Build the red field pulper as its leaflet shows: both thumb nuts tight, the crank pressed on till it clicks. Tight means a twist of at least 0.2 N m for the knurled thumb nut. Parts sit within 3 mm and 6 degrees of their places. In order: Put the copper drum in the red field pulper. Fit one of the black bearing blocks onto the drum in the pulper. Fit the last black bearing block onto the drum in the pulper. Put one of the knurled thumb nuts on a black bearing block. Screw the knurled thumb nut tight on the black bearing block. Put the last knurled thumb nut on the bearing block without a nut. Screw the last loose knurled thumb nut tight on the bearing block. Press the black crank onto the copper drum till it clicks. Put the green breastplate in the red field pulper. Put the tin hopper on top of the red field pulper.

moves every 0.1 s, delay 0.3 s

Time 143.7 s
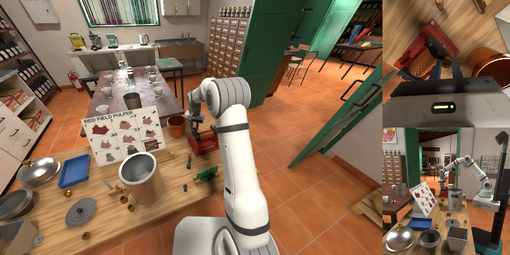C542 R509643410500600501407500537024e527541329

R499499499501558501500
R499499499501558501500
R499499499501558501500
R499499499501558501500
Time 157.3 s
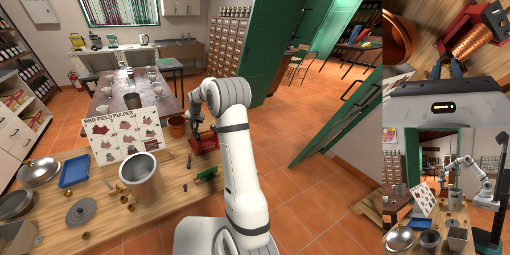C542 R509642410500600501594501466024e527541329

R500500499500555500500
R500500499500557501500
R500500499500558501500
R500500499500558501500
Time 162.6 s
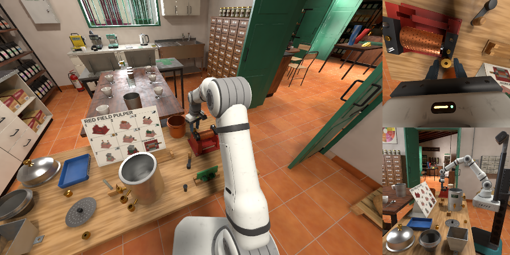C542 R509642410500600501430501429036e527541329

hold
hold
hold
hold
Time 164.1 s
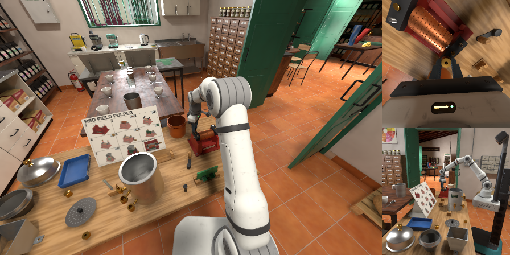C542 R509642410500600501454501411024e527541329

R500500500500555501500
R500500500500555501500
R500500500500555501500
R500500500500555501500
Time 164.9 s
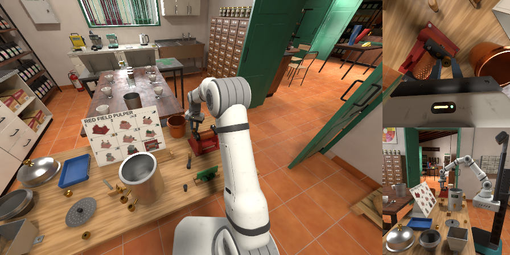C542 R509642410501600501412500548024e527541329

R500500499501555501500
R500500499501555501500
R500500499500554501500
R500499499500543500500
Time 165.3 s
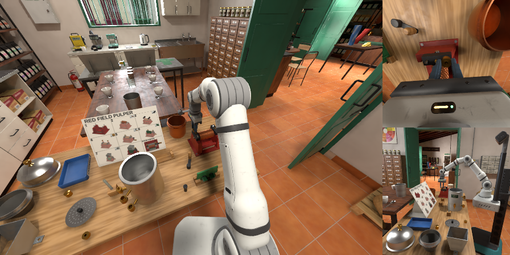C542 R509642410500600501473499596024e527541329

R500499499500522500500
R500499499500507500500
hold
hold
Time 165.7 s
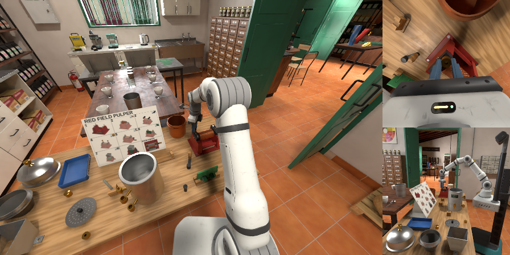C542 R509642410500600501538499592024e527541329

R500499499500501500526
hold
hold
hold
hold
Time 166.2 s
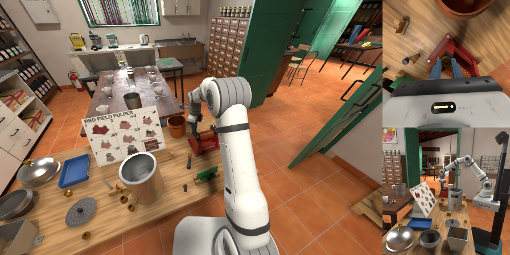C542 R509642410500600501540499592026e527541329

R500500500
R500497500
R500492500
R496484496500499501500
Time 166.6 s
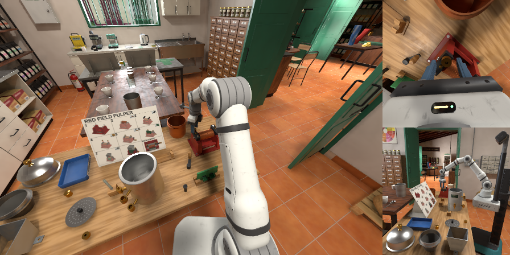C542 R509642410500600501541499591050e527541329

R489476491501496501500
R479472483503492502500
R470471475504488503500
R462472468504485504500
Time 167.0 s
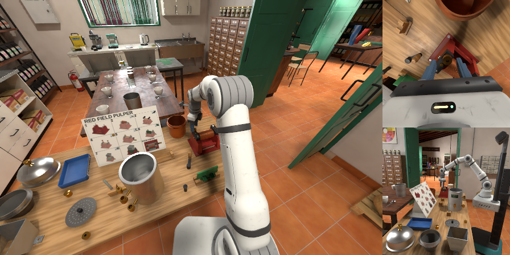C542 R508638409499600502540499592050e527539327

R457473464505483505500
R454475462506482505500
R454475462507482504500
R454475463507482504500
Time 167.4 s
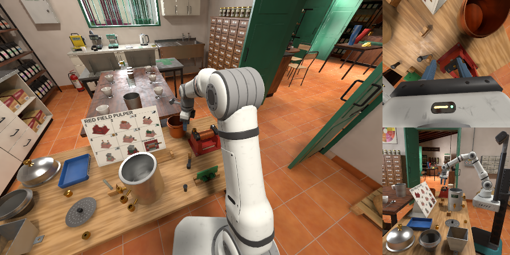C542 R494626398494600507522494597050e525531315

R454475463507483504500
R454475463507483504500
R454475462508482503500
R454475462508482503500
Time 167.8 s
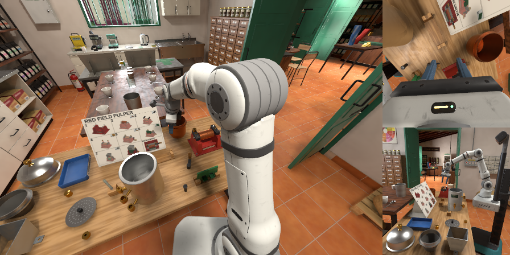C542 R474615382485598515496484599050e524523299

R454475462508483502500
R455479462508483501500
R457486460507483500500
R460496457505483497500
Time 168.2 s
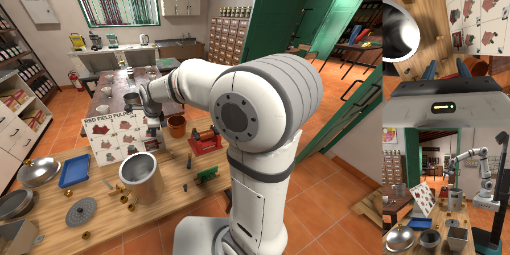C542 R455604366477595522472472592050e524519286

R463506454502483494500
R465515452500483492500
R467521451499483492500
R468523450498482491500
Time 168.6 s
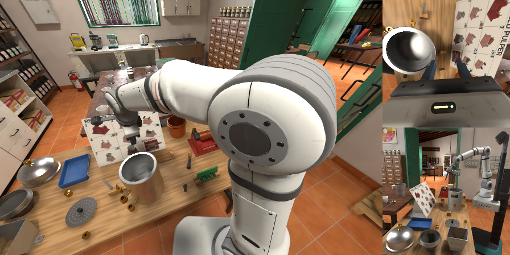C542 R437600348474593524450465579050e523518279

R468523449498482491500
R467523449498482492500
R468523449497483492500
R468523450496482492500
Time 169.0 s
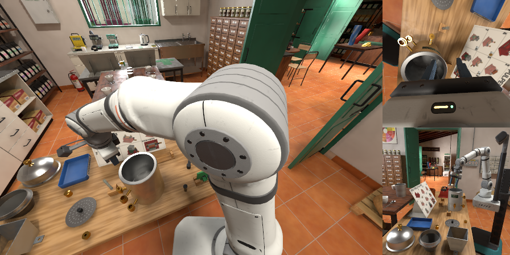C542 R422609327481597517427474563050e514520278

R467523450496482492500
R468524450496482493500
R469524450496482494500
R472527455495484494500
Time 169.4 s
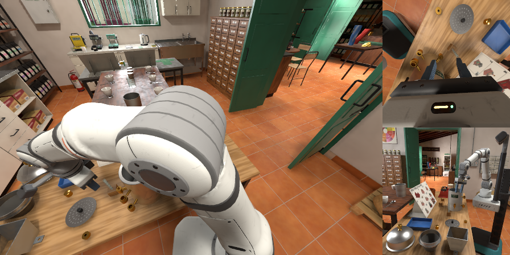C542 R408618306490599510411486543050e500525276

R476533463496487495500
R483541475497491497500
R491546486498495499500
R496544494499498500500
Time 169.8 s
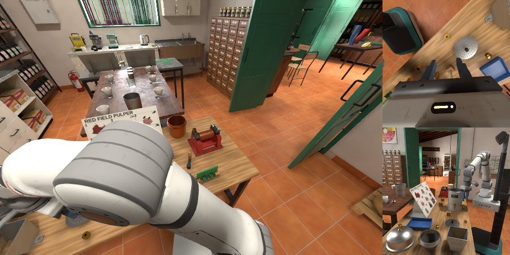C542 R396630286498600503402498520050e484534272

R499538498
R500528500
R501518500
R500509501
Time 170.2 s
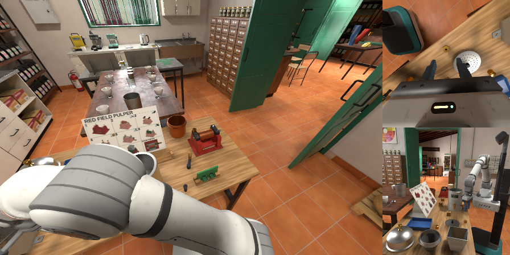C542 R392648280500600501401500513050e473543271

hold
R500501500
hold
hold
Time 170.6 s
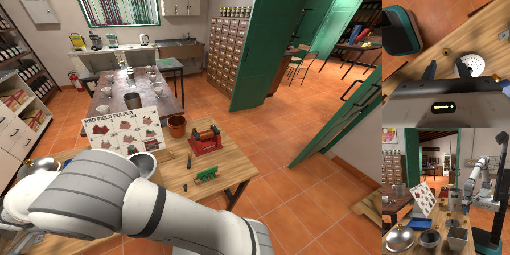C542 R392655280500600501401500513050e470546271

hold
R500503500
R500509500
R501517500499499500500
R501524500
R500529500
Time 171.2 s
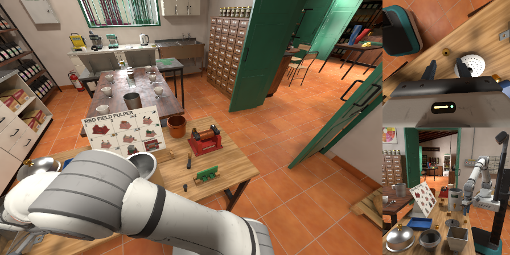C542 R392656280500600501401500513050e469546271

R500530500
R500526500
R500520500
R500513500
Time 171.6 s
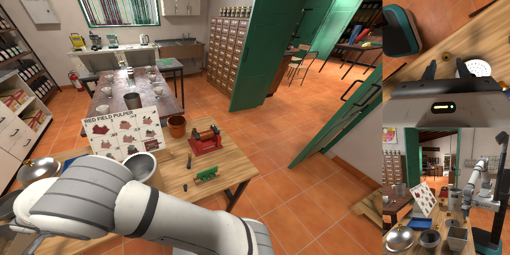C542 R392667280500600500401500512050e466550272

R500507500
hold
hold
hold
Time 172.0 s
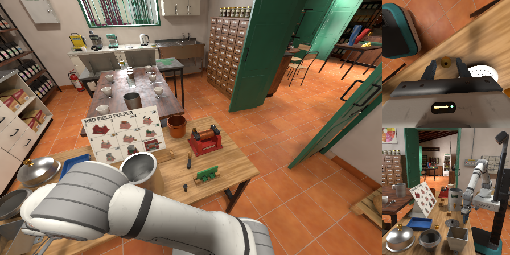C542 R392675280500600500401500512050e462555272

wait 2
R500500500500500500460
R500500500500500500460
R500500500500500500460
R500500500500500500460
R500500500500500500462
hold
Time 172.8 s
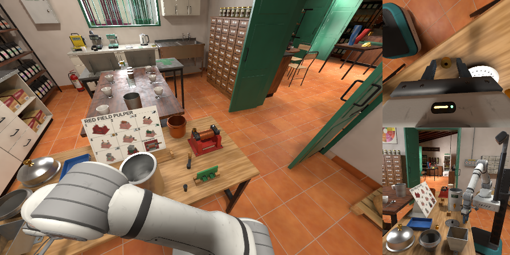C542 R392675280500600500401500512047e462555272

hold
hold
R500497500
R500491500
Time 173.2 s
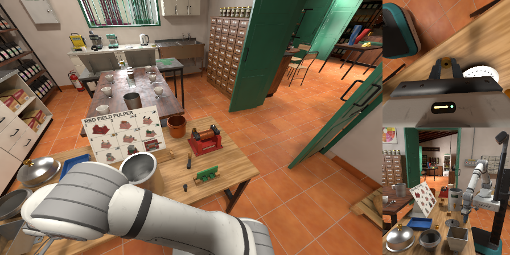C542 R392675280500600500401500512025e462555272

R500483500
R500475500
R500473500
R500479500
R500487500
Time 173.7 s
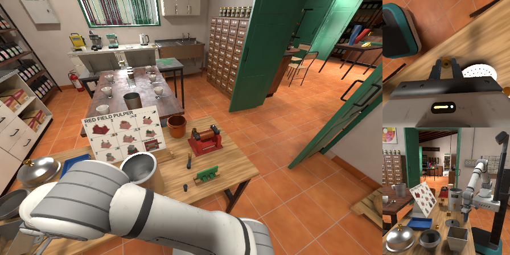C542 R392672280500600500401500512025e463554272

hold
hold
hold
hold
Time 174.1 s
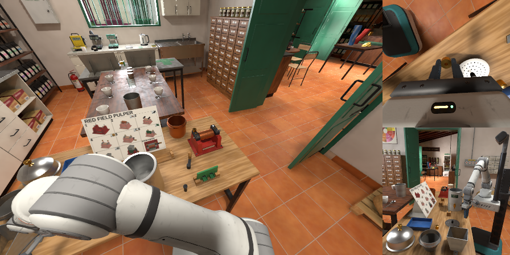C542 R392663280500600500401500512025e467549272

hold
hold
R500500500
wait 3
R500493500
R500484500
R500469500
R500457500
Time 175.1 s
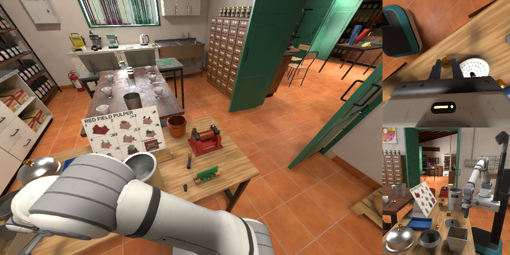C542 R392663280500600500401500512025e467549271

R500446500
R500440500
R500436501
R501437502500499500500
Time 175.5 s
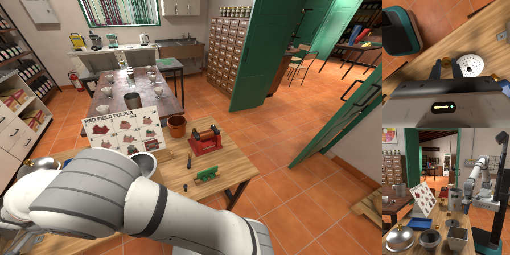C542 R392651280500600500401500512025e471544271

R506445508501496500500
R511454516502492501500
R519467528503487502500
R527479538504481502500
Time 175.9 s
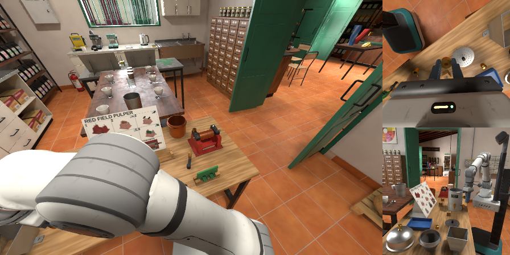C542 R392625280499600500401499512025e480536270

R534488546505477502500
R537492550507475503500
R538494552508475503500
R538494552508474502500
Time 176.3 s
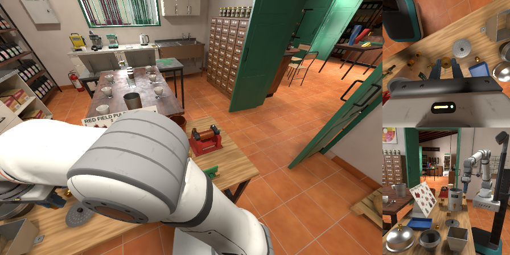C542 R400610291496600504400497493025e491529273

R537495552508474501500
R537494552509474500500
R538494551509475500500
R538494551510475500500
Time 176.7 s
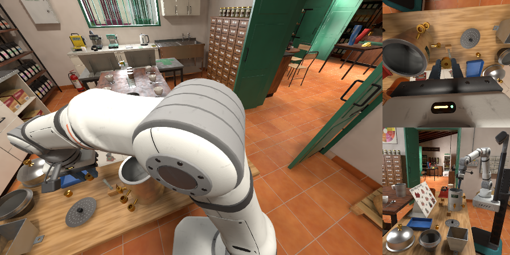C542 R416607313489599511410495457025e506523276

R537494552510475499500
R537494552510475498500
R537495552511475498500
R538495551511475498500
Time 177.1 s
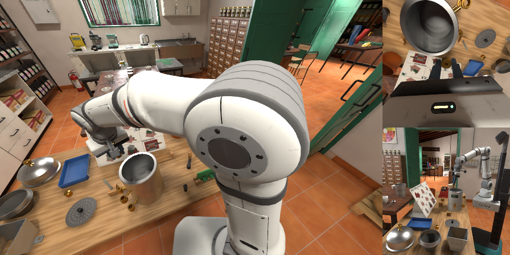C542 R432605334483597519432503426025e518519278

R541498549510476496500
R543503546508476494500
R546508542505475492500
R548512538503475490500
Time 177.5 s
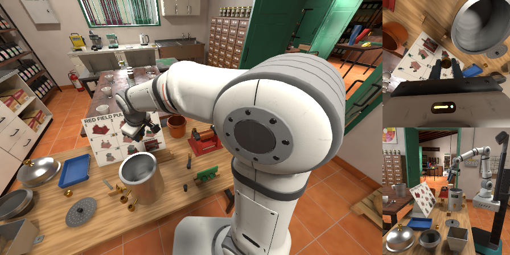C542 R446603354478594525460515410025e525518280

R550515536502475489500
R551516535501475489500
R552516535500474490500
R552516534499474490500
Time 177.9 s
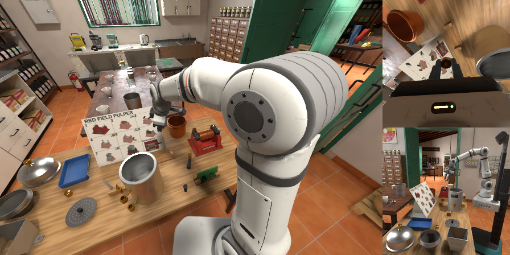C542 R468605374478594525501526403025e528519286

R551516534499474490500
R551516535499474491500
R552516535499474491500
R552516535498474492500
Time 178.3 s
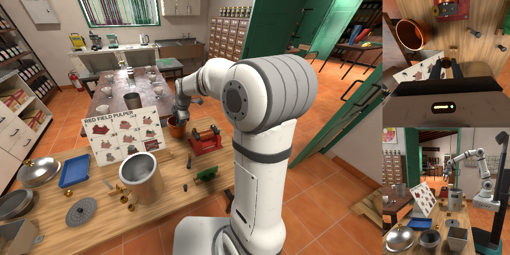C542 R490612389484597518540523411025e529522297

R551516534498474493500
R551516534497473493500
R550516534497474493500
R547517532497476494500
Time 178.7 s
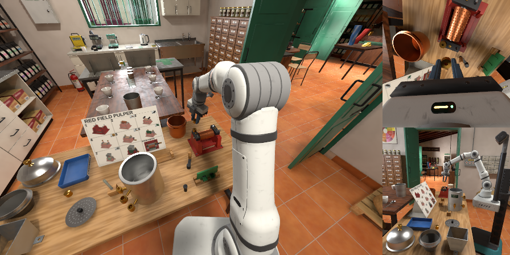C542 R512619404491599511573514433025e533528312

R539520526498480496500
R528522519498485497500
R516522511499491498500
R507520505500496499500
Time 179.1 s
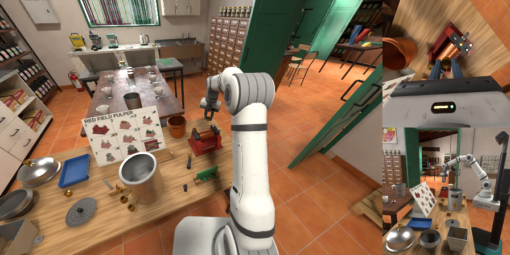C542 R533626418498600503593504464025e538538327

R502515500
R500509499
R499505500500500500500
hold
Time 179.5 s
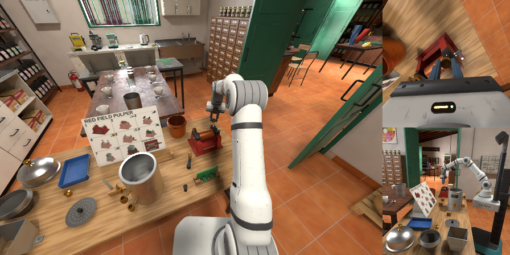C542 R542635423500600501598500479025e541545335

hold
hold
hold
R501500499
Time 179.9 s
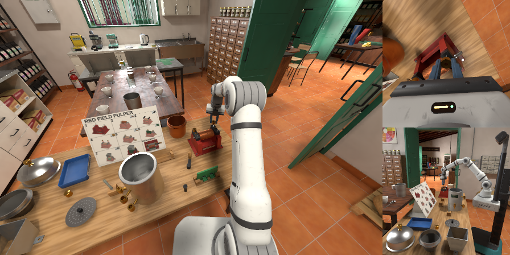C542 R542638423500600501598500479025e541546336

R501501499
R501503500
R500505500
R501506500
R501506499
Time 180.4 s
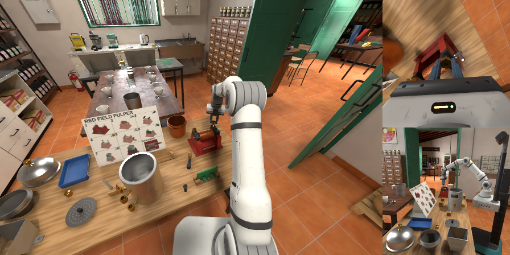C542 R542639423500600501598500479025e541546336

R500506499
R500505500
R500503500
R500502500
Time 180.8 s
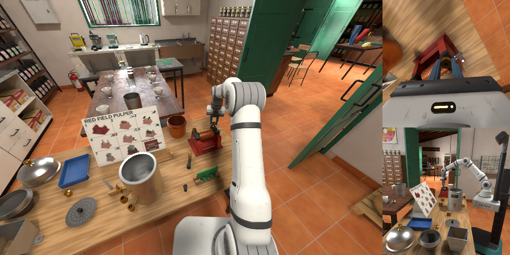C542 R542641423500600501598500479025e542547337

hold
hold
R500501500500524500500
R500501500500549500500
R500501500500561500500
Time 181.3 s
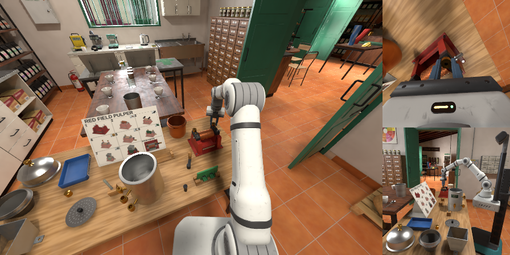C542 R542643423500600501598500479024e542547337

R500501500500562500500
R500501500500561500500
R500501500500561500500
R500501500500561500500
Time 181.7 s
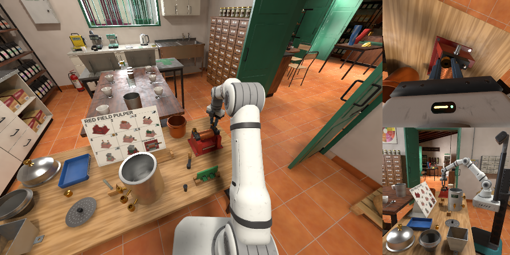C542 R542643423500600501563501422024e542547337

R500500500500561501500
R500500499500561501500
R500500499500561500500
R500500499500561500500
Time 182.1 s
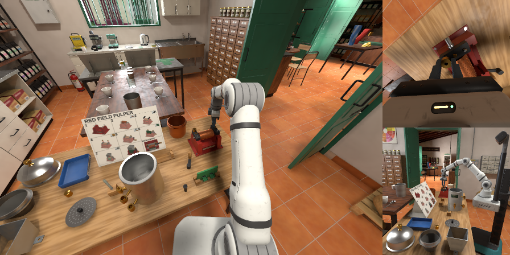C542 R542643423501600501479501402024e541547338

R500500499500561500500
R500500499500562500500
R500500499500562500500
R500500499500561500500
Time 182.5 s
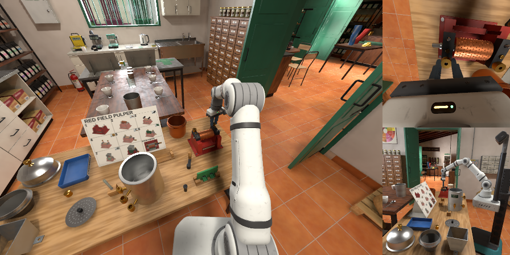C542 R542643423500600501410500456024e541547337

R499500499500561500500
R499500499500561500500
R499500499500561500500
R499500499500561500500
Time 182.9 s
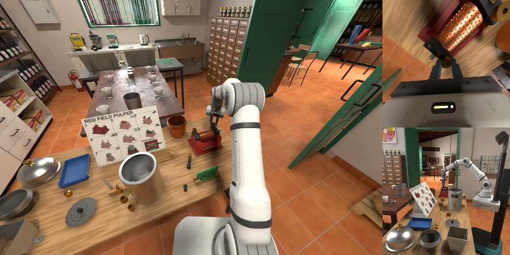C542 R542643423500600501410500543024e542548337

R499499499500561500500
R499499499500561500500
R499499499500561500500
R499499500500561500500
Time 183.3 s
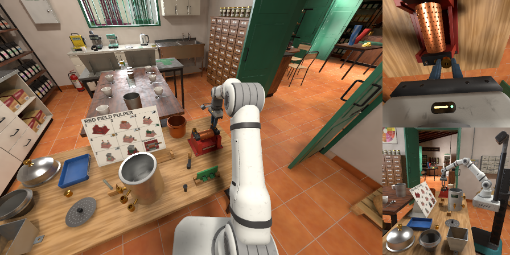C542 R542643423500600501477499597024e541548338

R499499500500561500500
R499499500500561500500
R499499500500557500500
R499499500500536500500
